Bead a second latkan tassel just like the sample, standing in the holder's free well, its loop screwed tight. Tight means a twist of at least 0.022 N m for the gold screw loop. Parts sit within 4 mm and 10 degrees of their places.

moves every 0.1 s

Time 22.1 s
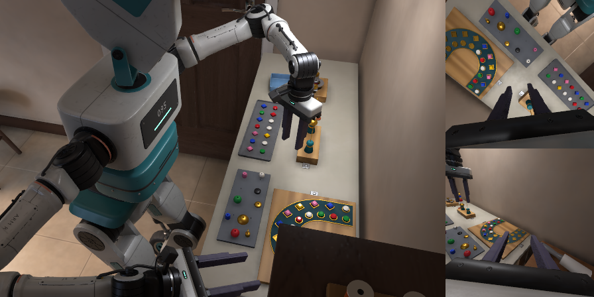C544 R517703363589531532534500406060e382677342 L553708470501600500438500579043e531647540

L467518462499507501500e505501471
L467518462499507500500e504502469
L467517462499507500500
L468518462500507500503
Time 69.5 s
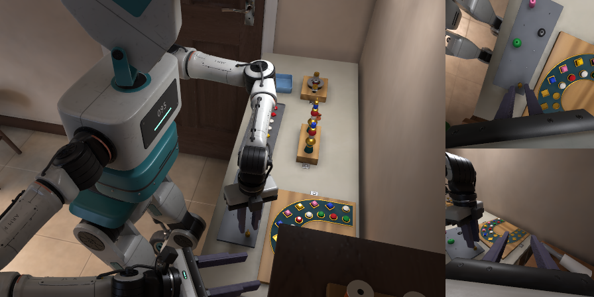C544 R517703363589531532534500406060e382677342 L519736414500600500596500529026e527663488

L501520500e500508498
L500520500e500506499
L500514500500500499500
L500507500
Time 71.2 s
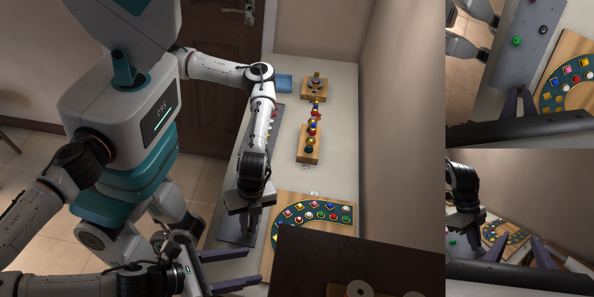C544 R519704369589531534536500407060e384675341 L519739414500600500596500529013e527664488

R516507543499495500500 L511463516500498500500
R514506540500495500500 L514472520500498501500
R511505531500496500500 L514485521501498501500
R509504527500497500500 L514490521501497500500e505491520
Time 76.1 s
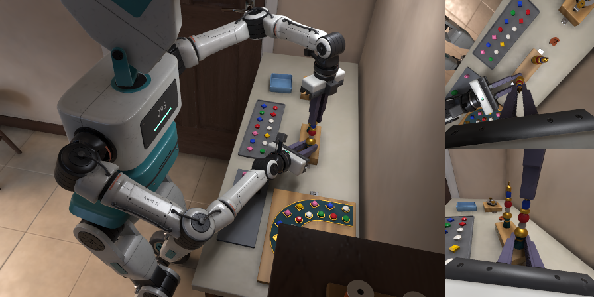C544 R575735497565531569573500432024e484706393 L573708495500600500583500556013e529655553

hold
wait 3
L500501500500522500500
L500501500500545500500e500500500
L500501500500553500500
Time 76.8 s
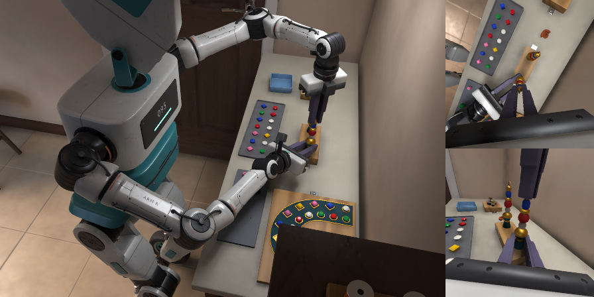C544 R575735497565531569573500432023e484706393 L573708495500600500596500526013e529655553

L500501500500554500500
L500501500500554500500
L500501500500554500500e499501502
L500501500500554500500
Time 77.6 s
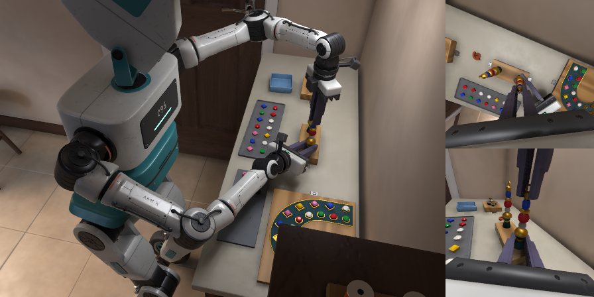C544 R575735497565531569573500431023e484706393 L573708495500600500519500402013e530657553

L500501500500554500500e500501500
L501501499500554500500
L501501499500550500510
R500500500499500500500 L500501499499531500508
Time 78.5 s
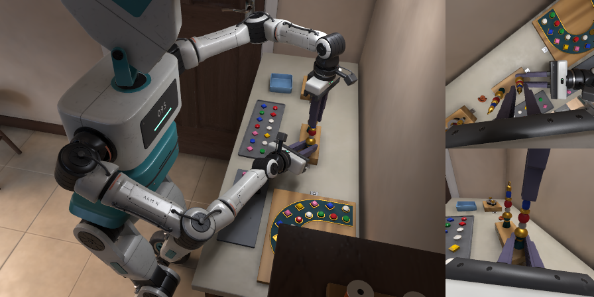C544 R575735497565531569573500431023e484706393 L573709494500600500435500424021e530659553

hold
L500500500500478500500e499496501
L500500500500455500500
L500500500500447500500
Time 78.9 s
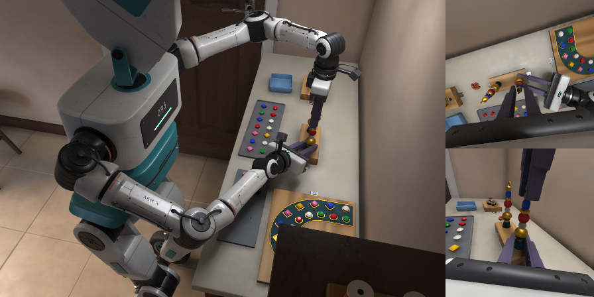C544 R575735497565531569573500431023e484705393 L573709494500600500474500404021e530658553

L500501500501447500500
L500500500501447500500e499497500
L499500500500447500500
L499500500500447500500e498496502
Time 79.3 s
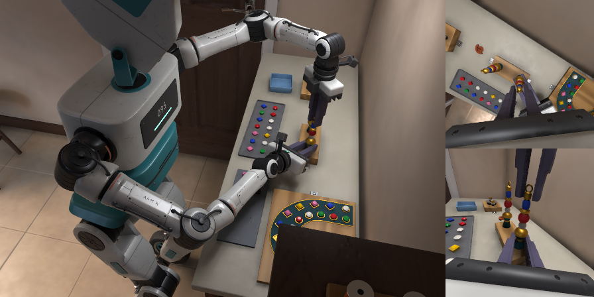C544 R575735497565531569573500431023e484706393 L573709494500600500552500415021e530657553

L500500500500447500500
L501499500500446500500
L500500500500446500500
L500500500500447500500e499496500
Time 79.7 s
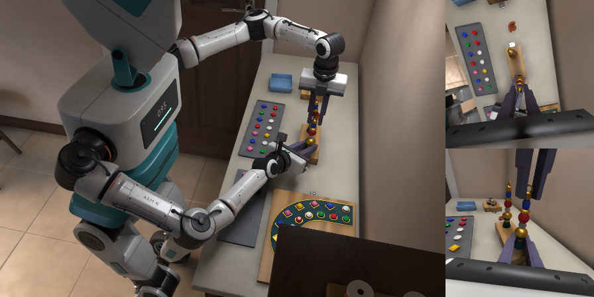C544 R575735497565531569573500431023e484706393 L573709494500600500598500480021e529656554

L500500500500447500500
L500500500500447500500
L500500500500447500500e499497501
L500500500500447500500
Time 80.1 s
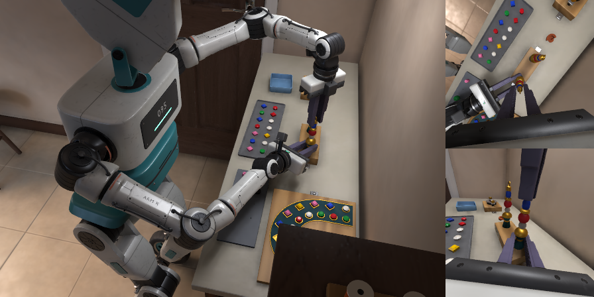C544 R576735497565531569573500431023e484706393 L573709494500600500582500557021e529655554

L500500500500447500500
L500501500500447500500e499496500
L500500500500447500500
L500499500500447500500
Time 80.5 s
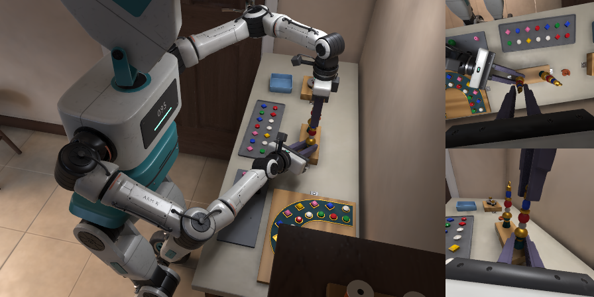C544 R575735497565531569573500431023e484706393 L573709494500600500515500599021e529653554

L500500500500447500500e499496500
L500500500500446500500
L500500500500446500500
L500500500499447500500e499496500
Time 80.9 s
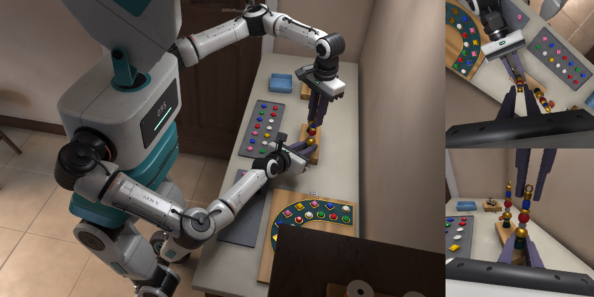C544 R575735497565531569573500431023e484706393 L573709495500600501438500578021e528652553

L500500500499447500500
L500499500500447500500
L500500500500447500500e499496500
L500500500500447500500
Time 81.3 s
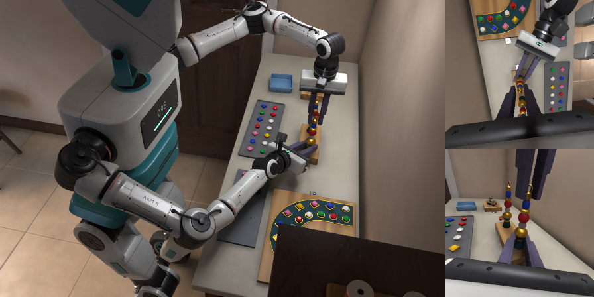C544 R575735497565531569573500431023e484706393 L573709494500600500400500508021e528650553

L500500500500451500500
L500500500500469500500
L500500500
hold
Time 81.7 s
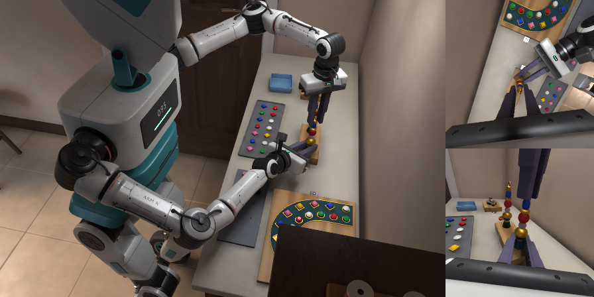C544 R575735497565531569573500431023e484706393 L573709495500600500404500471021e528650553

L500500500500500500489
hold
hold
hold
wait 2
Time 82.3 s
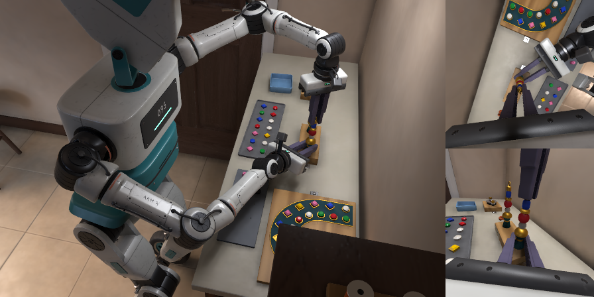C544 R575735497565531569573500431023e484706393 L573709495500600500404500471014e528650553

L499500500500523500500e499499501
L499500500500546500500
L500500500500553500500
R500500500 L500501500500553500500e501503500
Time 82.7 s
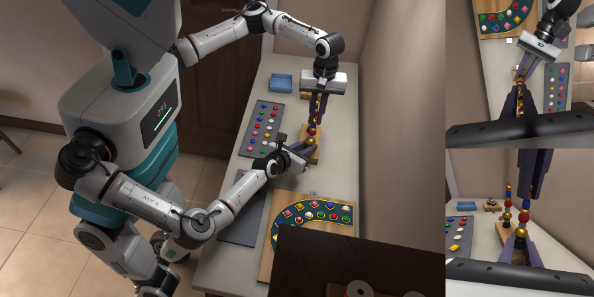C544 R575735497565531569573500431023e484706393 L573709494500600500401500515014e528651554

L500500500500553500500
L500500500500553500500
L500501500500553500500e501503500
L500501500500553500500
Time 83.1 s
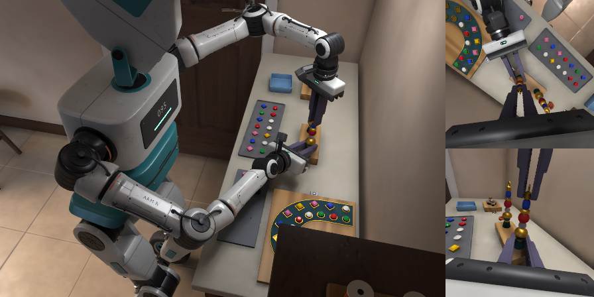C544 R575735497565531569573500431023e484706393 L573709495500600500452500588014e528652554

L500500500500553500500
L501500500501553500500e501502498
L501501500501553500500
L500501500500553500500
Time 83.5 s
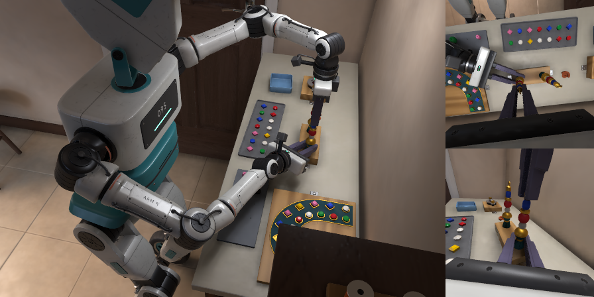C544 R575735497565531569573500431023e484706393 L573709495500600500530500595014e529654554

L500500500500553500500e500501501
L500500500500553500500
L500501499500553500500
L500501499500553500500e501502499
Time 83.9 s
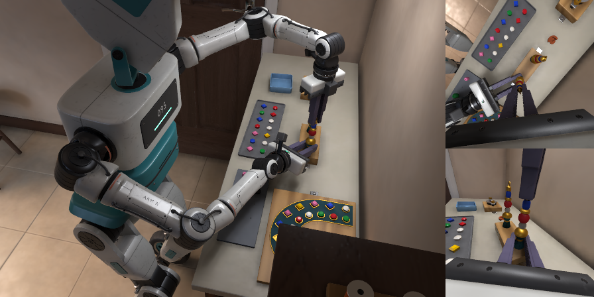C544 R575735497565531569573500431023e484706393 L573709495500600500585500552014e529655554

L500500500500553500500
L500500500500553500500
L500501500500553500500e500501500
L500501500500554500500
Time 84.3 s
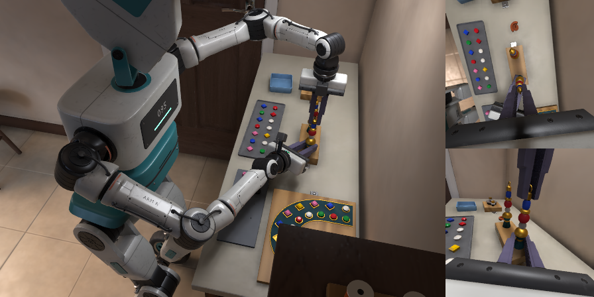C544 R575735497565531569573500431023e484706393 L573709495500600500597500474014e529656554

L500500499500554500500
L500500500500553500500
L500500500500553500500e500501500
L500500500500553500500
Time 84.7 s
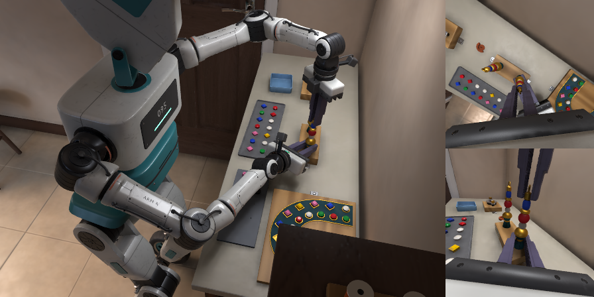C544 R575735497565531569573500431023e484706393 L573709495500600500538500407014e530657553

L500500500500553500500
L500501500500553500500e500502501
L500501500500553500500
L500500500500549500510
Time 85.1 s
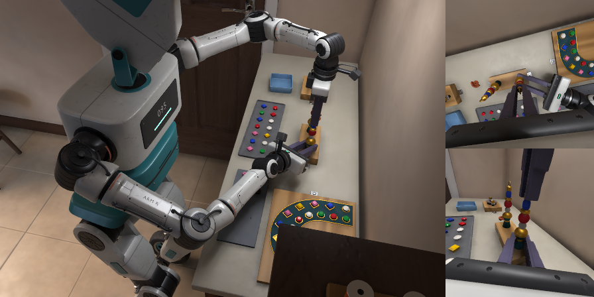C544 R575735497565531569573500431023e484706393 L573709494500600500459500409014e530658553

L500500500500531500508
hold
hold
hold
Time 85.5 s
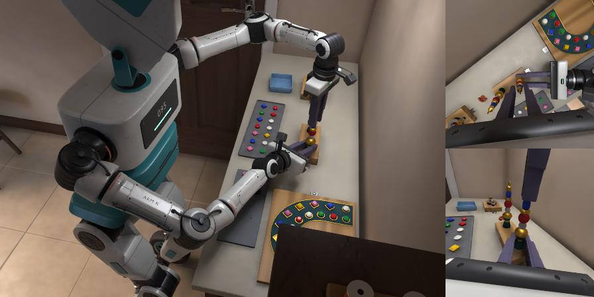C544 R575735497565531569573500431023e484706393 L573709494500600500435500424023e530659553

hold
hold
hold
L500500500500478500500e500496499
L500500500500455500500
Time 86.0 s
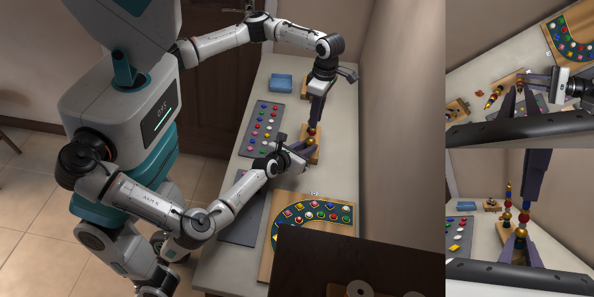C544 R575735497565531569573500431023e484706393 L573709495500600500455500410022e530658553

L500500500500448500500
L500501500500447500500e499497501
L500500500500447500500
L499500500500447500500
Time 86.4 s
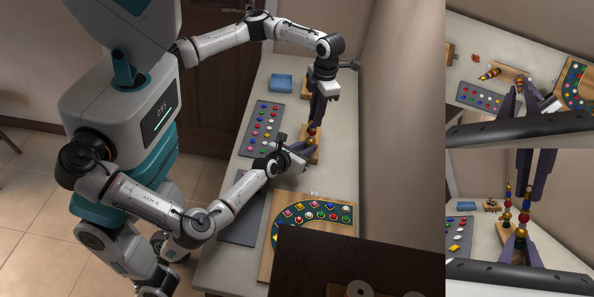C544 R575735497565531569573500431023e484705393 L573709494500600500534500406022e530657553

L500500500500447500500e499496500
L500500500500447500500
L500499500500447500500
L500500500500447500500
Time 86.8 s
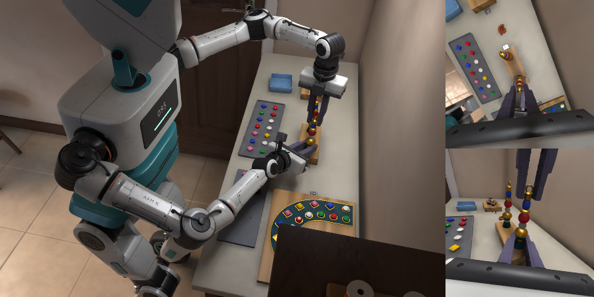C544 R575735497565531569573500431023e484706393 L573709495500600500592500460022e529656553

L500500500500447500500e499498501
L500500500500447500500
L500500500500446500500
L500500500500447500500e499496500
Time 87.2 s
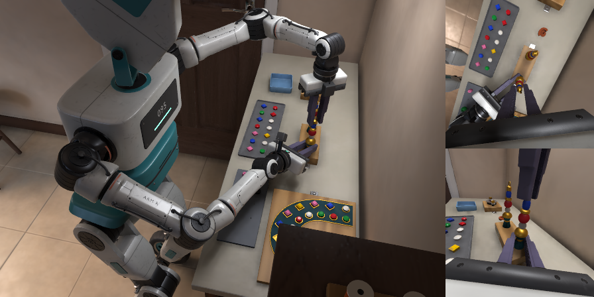C544 R575735497565531569573500431023e484706393 L573709495500600500592500540022e529656554

L500500500500447500500
L500500500500447500500
L500501500500447500500e499496500
L500500500500447500500
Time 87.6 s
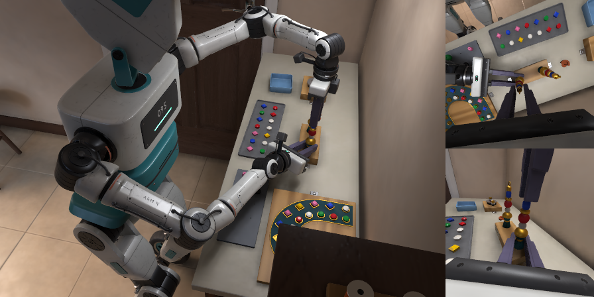C544 R575735497565531569573500431023e484706393 L573709495500600500534500594022e529654554

L500499499500447500500
L500500500500447500500e499496500
L500500500500447500500
L500500500500447500500
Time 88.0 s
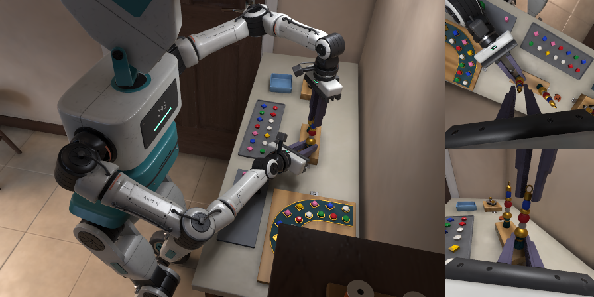C544 R575735497565531569573500431023e484706393 L573709494500600500455500589022e528652553

L500500500500447500500
L500500500500447500500e498495501
L500500500499447500500
L500500500500447500500
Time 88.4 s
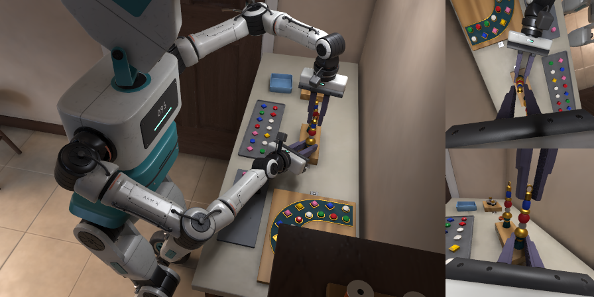C544 R575735497565531569573500431023e484706393 L573709494500600500404500529022e528651554

L500500500500447500500e498495500
L500500500500450499500
L499499500500469500500
hold
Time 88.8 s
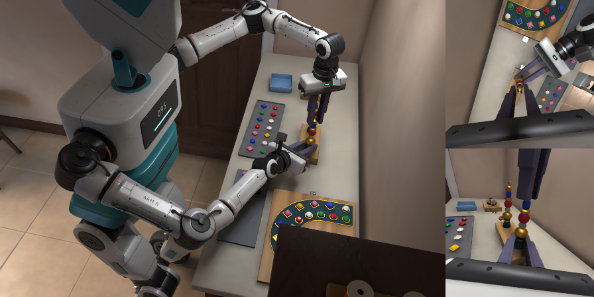C544 R575735497565531569573500431023e484706393 L573709495500600500404500472022e528650553

L500500500500499500500
L500500500500500500489
hold
hold
hold
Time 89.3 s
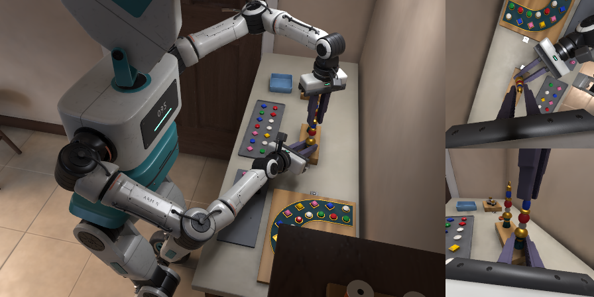C544 R575735497565531569573500431023e484706393 L573709494500600500404500472021e528650553

hold
hold
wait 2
L500500500500523500500
L500500500500545500500
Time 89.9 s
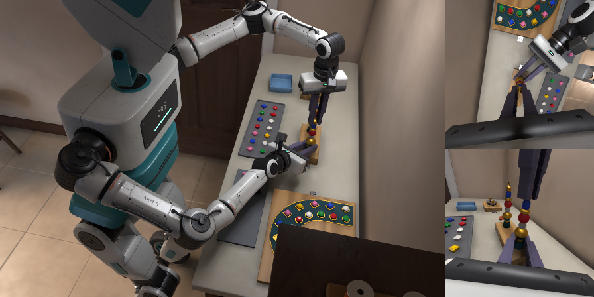C544 R575735497565531569573500431023e484706393 L573709494500600500400500496014e528650553

L500501500500552500500e501502500
L500500500500553500500
L500500500500553500500
L500501500500553500500
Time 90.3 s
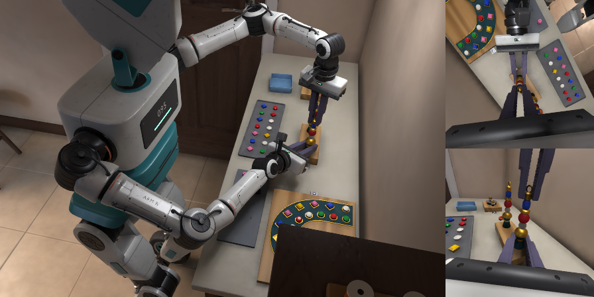C544 R575735497565531569573500431023e484706393 L573709494500600500428500569014e528652553

L500500500500553500500e500502501
L500500500500553500500
L500500500500553500500
L500500500500553500500e500503501
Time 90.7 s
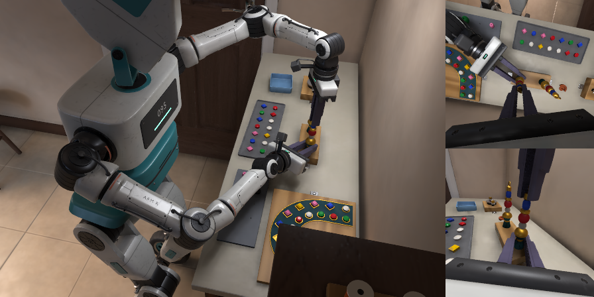C544 R575735497565531569573500431023e484706393 L573709494500600500501500600014e529653554

L500500500500553500500
L500500500500553500500e501501499
L501500500500553500500
L500500500500553500500
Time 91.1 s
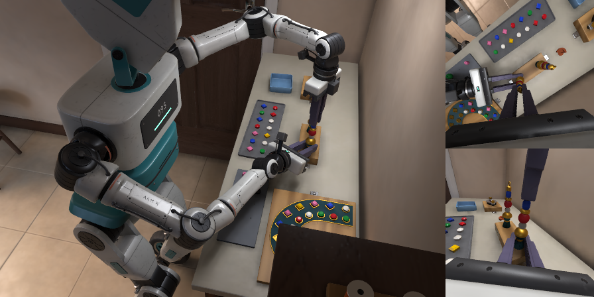C544 R575735497565531569573500431023e484706393 L573709494500600500573500568014e529654554

L500501500500553500500e501502499
L500501500500553500500
L500500500500553500500
L500500500500553500500e500500500
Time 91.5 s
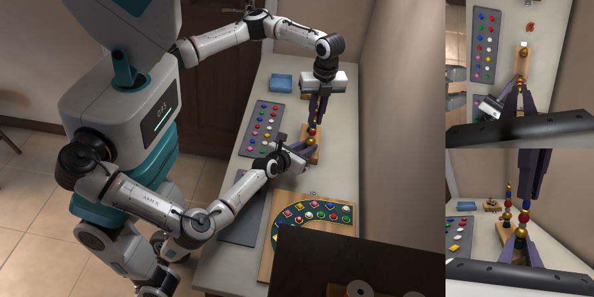C544 R575735497565531569573500431023e484706393 L573709494500600500600500504014e529656554

L500500500500553500500
L500500500500553500500
L500501500500553500500
L500501500500553500500e500500500
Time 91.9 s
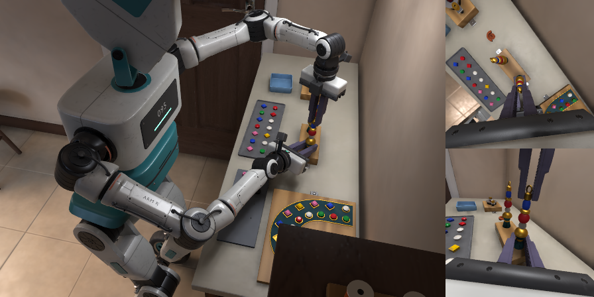C544 R575735497565531569573500431023e484706393 L573709495500600500572500430014e530657553

L500500500500553500500
L500500500500553500500
L500500500500553500500
L500500500500553500500e499501502
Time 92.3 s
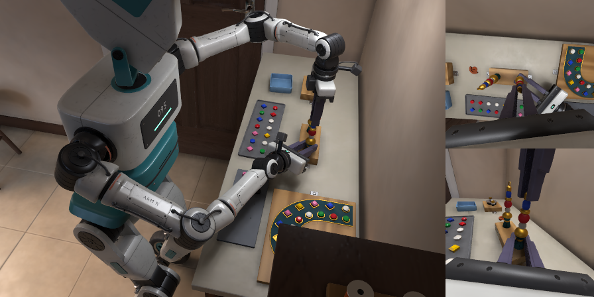C544 R575735497565531569573500431023e484706393 L573709495500600500488500401014e530658553

L500500500500553500500
L500500500500550500510
L500501500500531500507
hold
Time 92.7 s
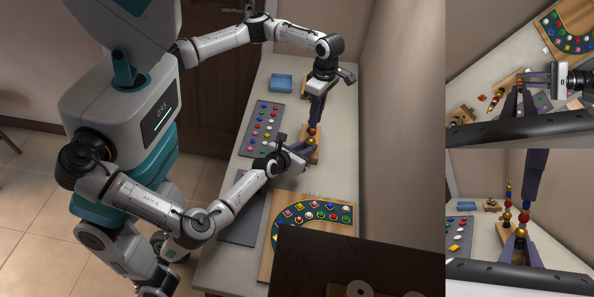C544 R575735497565531569573500431023e484706393 L573709495500600500437500423014e530658553

L500500500500501500500
hold
hold
hold
hold
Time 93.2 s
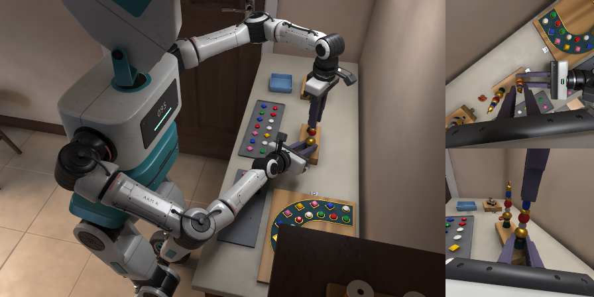C544 R575735497565531569573500431023e484706393 L573709495500600500436500423021e530658553

L500500500500478500500
L500500500500456500500e498496502
L500500500500449500500
L500500500500448500500
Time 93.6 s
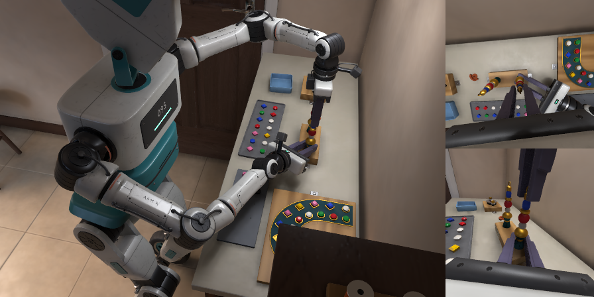C544 R575735497565531569573500431023e484706393 L573709495500600500493500400021e530657553

L500501500500448500500
L500500500500448500500e498496502
L500500500500448500500
L500499500500448500500
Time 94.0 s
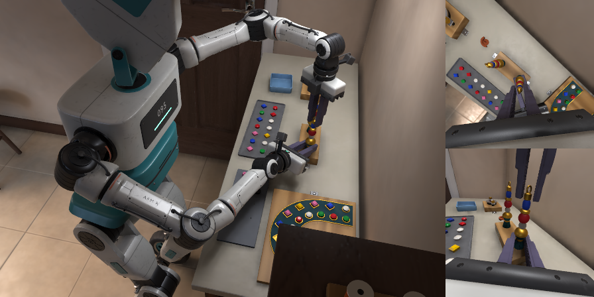C544 R575735497565531569573500431023e484706393 L573709495500600500567500425021e529657554

L500500500500449500500
L500500500500449500500e499496500
L500500500500448500500
L500500499500448500500
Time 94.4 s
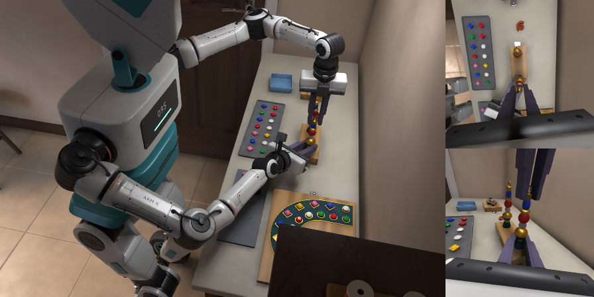C544 R575735497565531569573500431023e484706393 L573709494500600500600500495021e529656554

L500500500500448500500
L500500500500448500500e499495500
L500500500500448500500
L500499500500448500500
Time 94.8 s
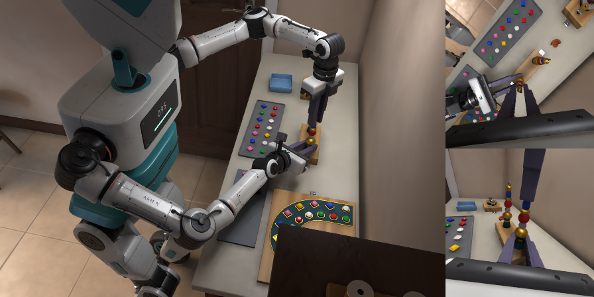C544 R575735497565531569573500431023e484706393 L573709494500600500580500560021e529654554

L500500500500448500500
L500500500500448500500e499496500
L500500500500449500500
L500500500500449500500
